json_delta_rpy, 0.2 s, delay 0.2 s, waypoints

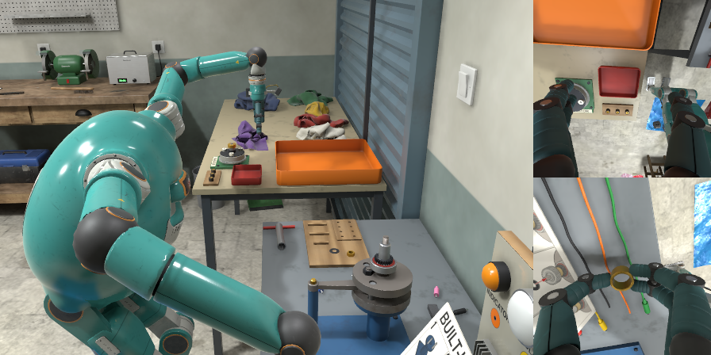R 425 -616 31, 1 0 -100, -96 27 -1, 21, tips 0 -21 129, 12 17 131, -12 17 131. L 362 499 253, 1 0 -100, 0 -100 0, 126, tips 0 75 145, 12 -74 147, -12 -74 147. Base. Camera 392 -1140 726, -1 92 -38, 100 0 -2

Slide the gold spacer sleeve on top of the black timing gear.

{"right": {"position": {"x": 40.8, "y": 70.9, "z": 74.2}, "rotation": {"roll": 0.2, "pitch": 0.4, "yaw": 0.3}, "grip": 0.05, "thumb": {"thumb_x": 0.0, "thumb_y": 4.8, "thumb_z": -1.3}, "index": {"index_x": 0.0, "index_y": -3.9, "index_z": -1.5}, "middle": {"middle_x": 0.0, "middle_y": -6.0, "middle_z": -3.0}}, "left": {"position": {"x": 0.2, "y": 0.2, "z": -0.3}, "rotation": {"roll": 0.2, "pitch": 0.5, "yaw": 0.0}}, "base": {"forward": 0.0, "left": 0.2, "turn_left": 0.0}}
